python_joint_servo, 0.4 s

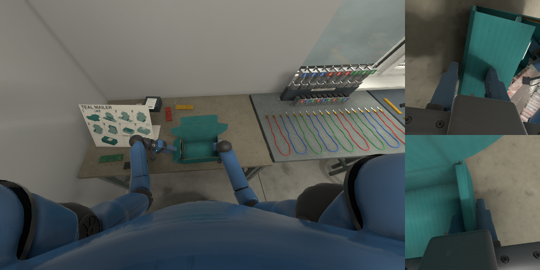R joints -13 -3 95 -6 -62 13, 523 -139 29, 51 1 -86, 3 -100 0, 14. L joints 16 10 79 48 -100 -10, 486 159 68, 2 -76 -65, 2 -65 76, 40. Torso joints 727. Base. Camera 99 -5 858, 53 -4 -85, -7 -100 0
right.servo_j([-0.220, -0.051, 1.660, -0.112, -1.089, 0.219])
right.gripper.move(0.014)
left.servo_j([0.273, 0.175, 1.370, 0.840, -1.737, -0.181])
left.gripper.move(0.040)
torso.move(0.727)
base.move(0.000, 0.000, 0.000)

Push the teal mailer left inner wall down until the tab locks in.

right.gripper.move(0.008)
left.servo_j([0.210, 0.156, 1.431, 0.806, -1.715, -0.111])
